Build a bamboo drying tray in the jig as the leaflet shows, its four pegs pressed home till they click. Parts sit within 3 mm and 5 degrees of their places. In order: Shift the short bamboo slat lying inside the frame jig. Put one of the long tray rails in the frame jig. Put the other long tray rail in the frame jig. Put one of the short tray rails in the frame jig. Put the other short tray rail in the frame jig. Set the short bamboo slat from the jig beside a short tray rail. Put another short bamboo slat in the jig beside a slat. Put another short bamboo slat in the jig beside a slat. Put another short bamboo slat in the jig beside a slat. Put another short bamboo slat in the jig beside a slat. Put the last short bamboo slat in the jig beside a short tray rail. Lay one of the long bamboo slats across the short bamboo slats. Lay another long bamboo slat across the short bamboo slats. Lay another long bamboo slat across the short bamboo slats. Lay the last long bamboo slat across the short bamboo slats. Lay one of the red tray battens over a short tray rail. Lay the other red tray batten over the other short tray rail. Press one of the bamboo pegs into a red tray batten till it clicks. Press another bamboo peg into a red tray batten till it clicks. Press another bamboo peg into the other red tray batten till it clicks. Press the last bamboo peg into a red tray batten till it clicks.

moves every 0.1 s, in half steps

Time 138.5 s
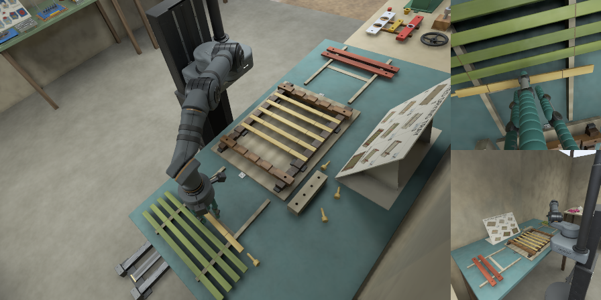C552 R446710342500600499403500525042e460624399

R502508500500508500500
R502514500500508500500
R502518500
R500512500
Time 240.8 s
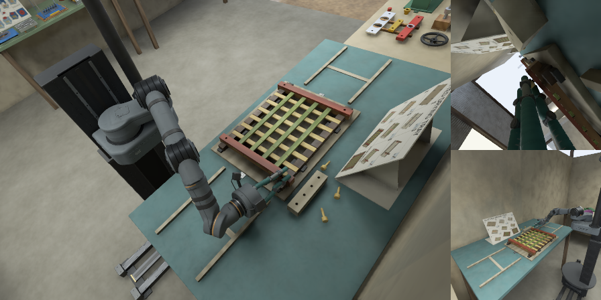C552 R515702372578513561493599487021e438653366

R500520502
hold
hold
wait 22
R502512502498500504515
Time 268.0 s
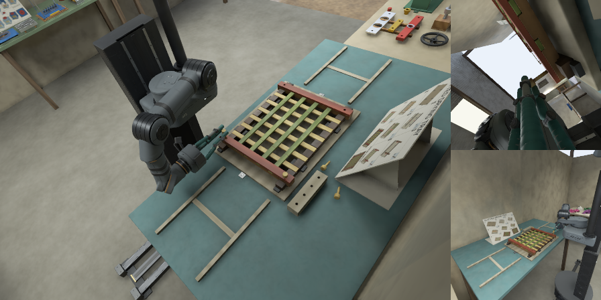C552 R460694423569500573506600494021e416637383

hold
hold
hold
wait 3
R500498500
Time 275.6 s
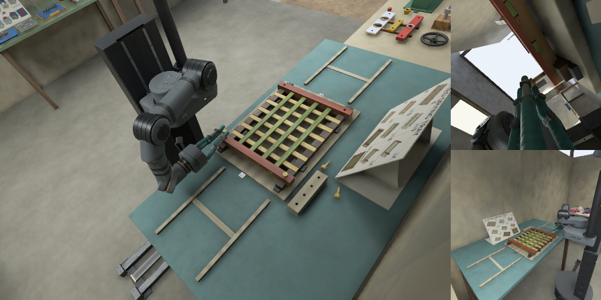C552 R461696424568502573505600493021e417637383

R502504500
R500506500
R500506500
R500508500
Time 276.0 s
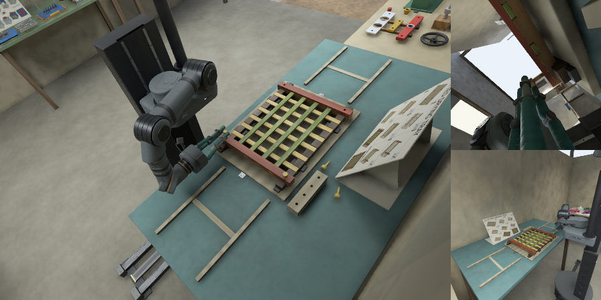C552 R461697424568502573505600493021e417638383

R500510500
R500510500
R500512500
R500512500
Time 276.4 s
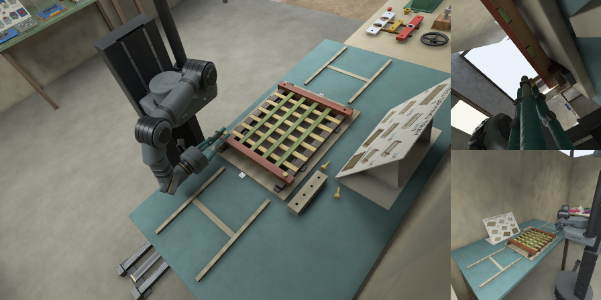C552 R461699424568502573505600493021e417641383

R500512500
R500516500
R500518500
R500520500
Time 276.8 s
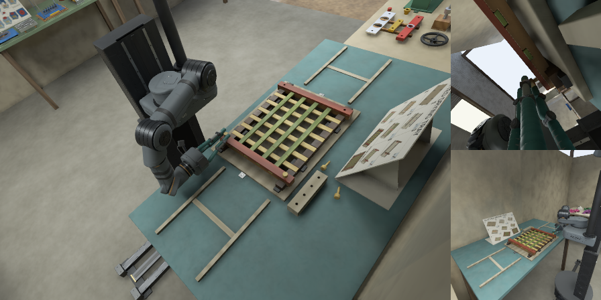C552 R461700424568500573506600494021e417643382

R500520502
R500520502
R500518502
R502518502
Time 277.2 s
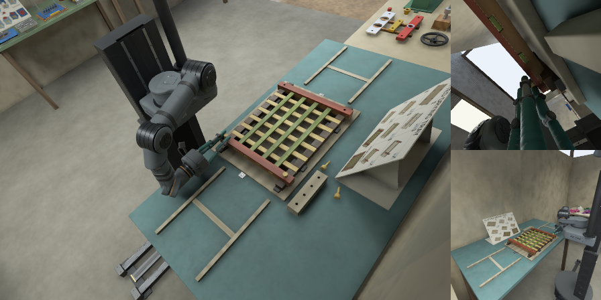C552 R461703424568500573506600494021e416645381

hold
R502500500500500500500
R502500500498500502500
hold
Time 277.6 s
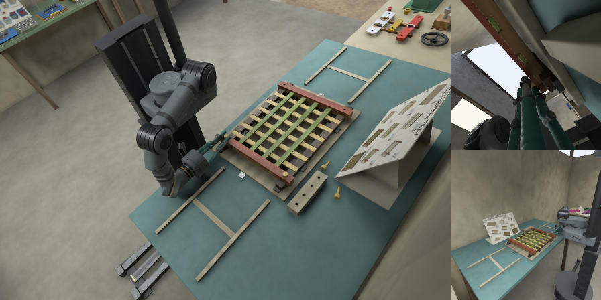C552 R461703424568500573506600495021e416646381

hold
R502502502498500500500
hold
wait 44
R500500500500500500500
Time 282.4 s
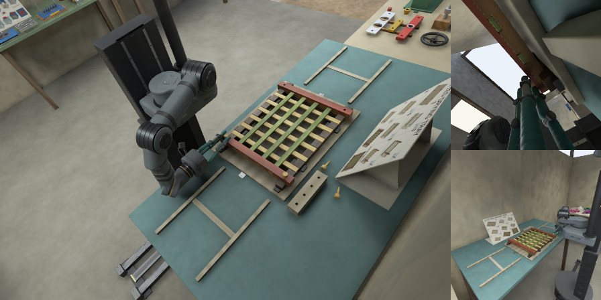C552 R461703424568500573506600494021e416645381

hold
hold
hold
R502500500500500500515
hold
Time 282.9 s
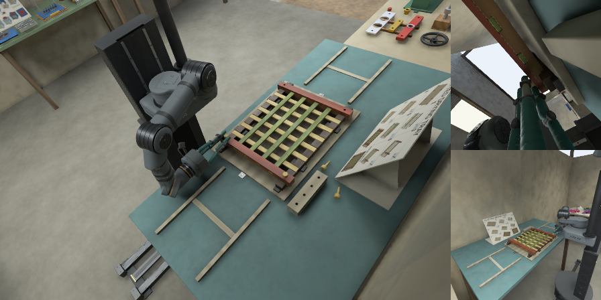C552 R461703424568500573506600494021e416645381

hold
hold
hold
hold
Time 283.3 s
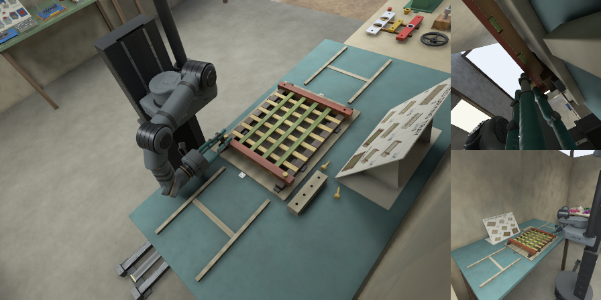C552 R461703424568500573506600494035e416645381

R500496502498500500494
R500486502496500502500
R502478500496500504500
R502480500496504506500
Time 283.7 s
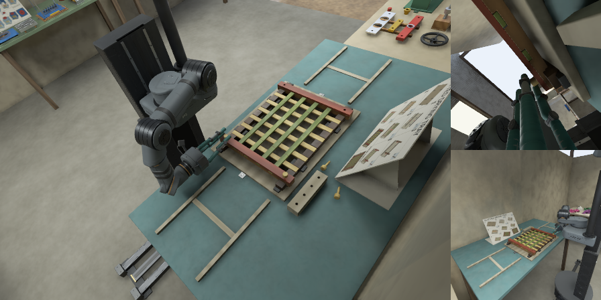C552 R461700424568503573505600492030e417641382

R504482498491508511500
R509478493486512519500
R515478487484514525500
R521482484484516527500
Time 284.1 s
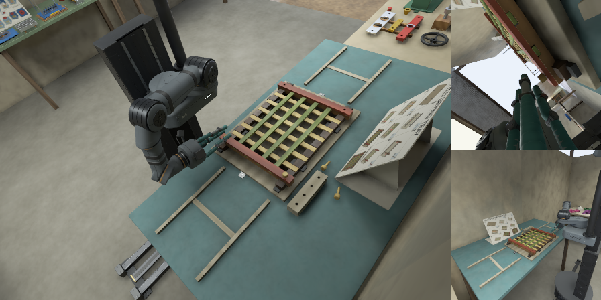C552 R463696423573519566490598482030e418625390

R526486478486518527500
R526492476486518527500
R526496476488518527500
R526498476490520529500e531436543
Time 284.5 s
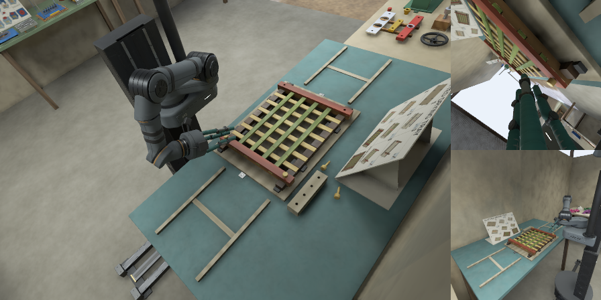C552 R469693418574542552466591475030e424609401

R526498476490520529500e533434539
R528500476490520529500e537440537
R528502476492520529500
R526502476494522528500
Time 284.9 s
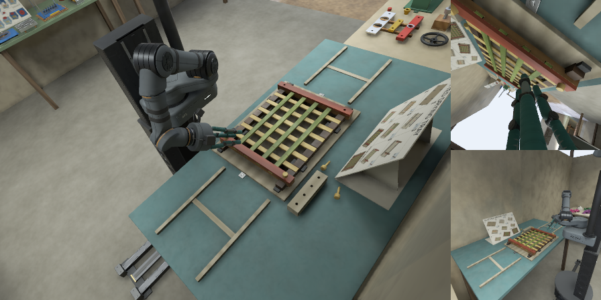C552 R474694413570560539446580475030e432595410

R526504476494522528500
R526504476496524528500
R528502476498524528500
R528502476500524528500
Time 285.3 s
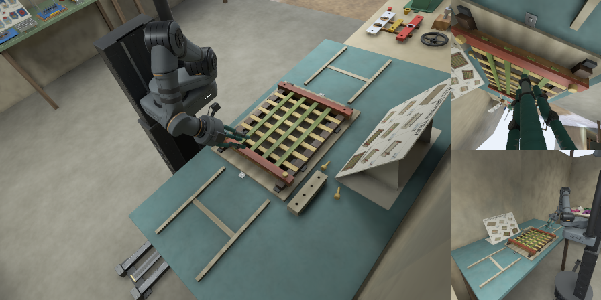C552 R480694407561575525426565484030e442587420

R528502474500526526500
R528502474500526526500
R528502476502528524500
R530502476504530522500
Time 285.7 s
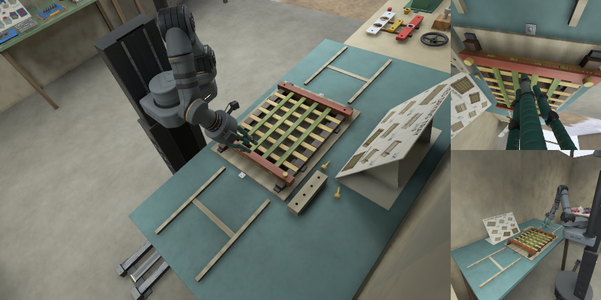C552 R488695401547587513412547503030e451583427

R528502474506530523500
R528500472506530521500
R530500474507530519500
R532500475507530519500
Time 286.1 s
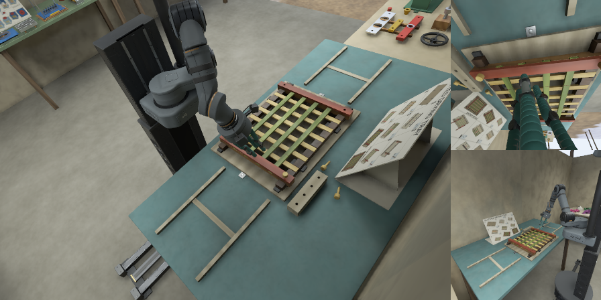C552 R493695396536593509408533523030e459582427

R532502475509532517500
R532502473509534515500
R532500473509534513500
R532500475509536511500
